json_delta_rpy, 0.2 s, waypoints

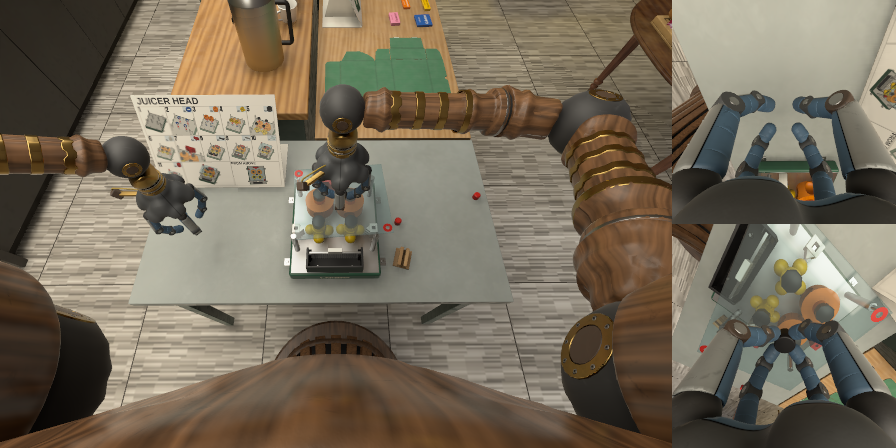R 512 -11 217, -1 -1 -100, 100 -7 -1, 24, tips 0 -20 177, 22 1 178, 0 23 178, -21 0 179. L 478 420 128, 0 0 -100, 71 70 0, 42, tips 0 31 178, 31 0 179, 0 -31 179, -31 0 179. Base. Head 0 64. Camera 99 4 891, 44 0 -90, 0 -100 0

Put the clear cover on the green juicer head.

{"right": {"position": {"x": 5.3, "y": 17.5, "z": -6.7}, "rotation": {"roll": 0.4, "pitch": -0.4, "yaw": -4.0}, "grip": 0.05, "thumb": {"thumb_x": 0.0, "thumb_y": 33.7, "thumb_z": -24.8}, "index": {"index_x": -49.2, "index_y": -0.3, "index_z": -42.2}, "middle": {"middle_x": 0.1, "middle_y": -49.8, "middle_z": -42.0}, "ring": {"ring_x": 49.9, "ring_y": -0.1, "ring_z": -42.9}}, "left": {"position": {"x": -0.1, "y": -0.5, "z": 0.1}, "thumb": {"thumb_x": 0.0, "thumb_y": -0.8, "thumb_z": 0.0}, "index": {"index_x": -0.4, "index_y": 0.0, "index_z": 0.0}, "middle": {"middle_x": 0.0, "middle_y": -0.1, "middle_z": 0.0}, "ring": {"ring_x": 0.2, "ring_y": 0.1, "ring_z": -0.1}}, "base": {"forward": 0.1, "left": 0.0, "turn_left": 0.0}}
